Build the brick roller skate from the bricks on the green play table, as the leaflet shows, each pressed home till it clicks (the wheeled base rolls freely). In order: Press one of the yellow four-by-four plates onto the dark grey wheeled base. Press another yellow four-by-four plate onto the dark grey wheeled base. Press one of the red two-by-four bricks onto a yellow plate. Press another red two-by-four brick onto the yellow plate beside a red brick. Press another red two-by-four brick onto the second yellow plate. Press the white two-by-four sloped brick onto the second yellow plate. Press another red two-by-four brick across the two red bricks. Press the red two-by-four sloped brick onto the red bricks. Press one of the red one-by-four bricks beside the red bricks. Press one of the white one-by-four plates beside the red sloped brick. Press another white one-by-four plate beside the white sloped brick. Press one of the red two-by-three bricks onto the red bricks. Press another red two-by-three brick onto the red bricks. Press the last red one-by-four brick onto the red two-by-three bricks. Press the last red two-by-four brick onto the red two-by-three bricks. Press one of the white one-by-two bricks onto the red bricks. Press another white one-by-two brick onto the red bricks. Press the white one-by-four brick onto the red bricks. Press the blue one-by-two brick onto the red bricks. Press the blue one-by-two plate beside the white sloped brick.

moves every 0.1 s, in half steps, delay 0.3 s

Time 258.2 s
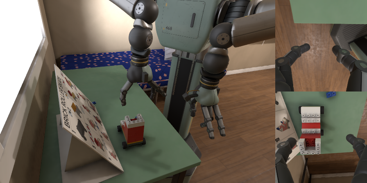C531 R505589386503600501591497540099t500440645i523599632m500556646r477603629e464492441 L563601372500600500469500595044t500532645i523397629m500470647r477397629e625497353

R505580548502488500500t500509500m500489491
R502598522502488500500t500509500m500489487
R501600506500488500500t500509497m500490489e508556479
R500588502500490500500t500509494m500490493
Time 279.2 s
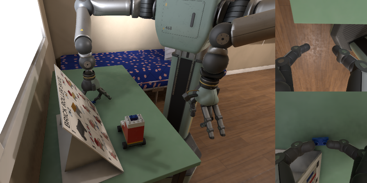C531 R443630436502600502582497558019t500480628i523594636m500517630r477595636e428518494 L563601372500600500469500595044t500532645i523397629m500470647r477397629e625497353

R524408479500508500500t500506498i500498502m500492497e507444485
R548438457500510500500t500507497i500497502m500490496r500497502e511464453
R566470439500510500500i500496502m500489495r500496503
R575490430500508500500
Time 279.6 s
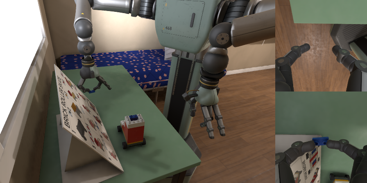C531 R445611434502600501585498553019t500480628i523593637m500517630r477592637e428509498 L563601372500600500469500595044t500532645i523397629m500470647r477397629e625497353

R579498430500508500500t500508496i500497502m500487494r500496502
R579500431500510498500
R579498429500510498500t500510495i500497502m500486492r500497502
R577498430500508500500i500496502m500485492r500497502e547490409
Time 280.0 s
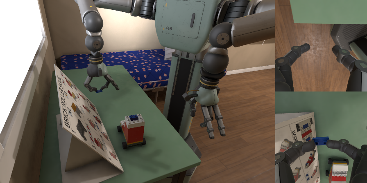C531 R459605421502600501588498547019t500480629i523588639m500517630r477589639e431504485 L563601372500600500469500595044t500532645i523397629m500470647r477397629e625497353

R577498430500508500500t500511494i500496502m500484491r500496502e553492410
R579498429498510500500e554504418
R577502432498510500500t500512494i500497502m500482490r500497502e556510424
R570514436500508500500e557520430
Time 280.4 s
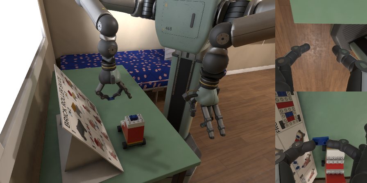C531 R476605405502600502591497541019t500481629i523585641m500517631r477585642e439504465 L563601372500600500469500595044t500532645i523397629m500470647r477397629e626497353

R561526445500508498500t500512493i500496502m500481489r500497502e554526440
R539540468498506498500
R515544488498504500500
R502528500
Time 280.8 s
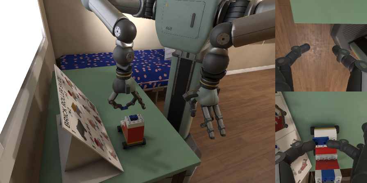C531 R492607390502600502594497535019t500481629i523582643m500517631r477582644e452506448 L563601372500600500469500595044t500532645i523397629m500470647r477397629e625497353

Ri500498501
hold
R500498502
R500500502
